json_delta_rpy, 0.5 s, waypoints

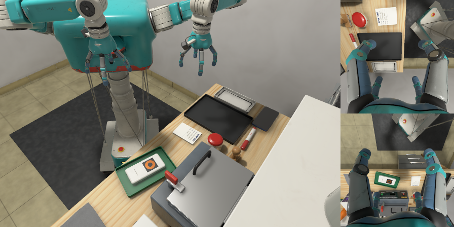R 414 60 299, 0 0 -100, 0 100 0, 126, tips 0 -73 123, 72 0 123, 0 72 123, -72 0 123. L 364 385 278, 1 0 -100, -1 -100 0, 110, tips 0 62 123, 62 0 123, 0 -62 123, -62 0 123. Camera 1049 227 715, -70 5 -71, 8 100 0

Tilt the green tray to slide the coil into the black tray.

{"right": {"position": {"x": 0.1, "y": 0.0, "z": -0.2}}, "left": {"position": {"x": 56.2, "y": -62.4, "z": -29.6}, "rotation": {"roll": 0.0, "pitch": -3.2, "yaw": -4.0}, "grip": 0.64, "thumb": {"thumb_x": 0.0, "thumb_y": -11.9, "thumb_z": 0.1}, "index": {"index_x": -20.1, "index_y": 0.0, "index_z": 0.0}, "middle": {"middle_x": 0.0, "middle_y": 20.1, "middle_z": 0.0}, "ring": {"ring_x": 20.1, "ring_y": 0.0, "ring_z": 0.0}}}
